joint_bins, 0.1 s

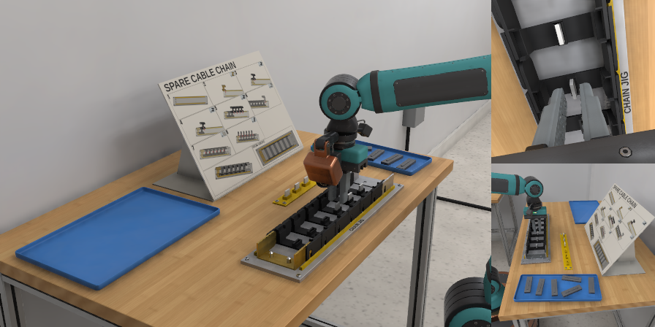R joints -33 -27 129 0 78 -72, 329 171 900, 0 0 -100, -97 -25 0, 16. Camera -521 1189 1504, 70 -61 -37, -67 -75 -2

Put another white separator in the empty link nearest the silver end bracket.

136 132 124 128 128 120 37
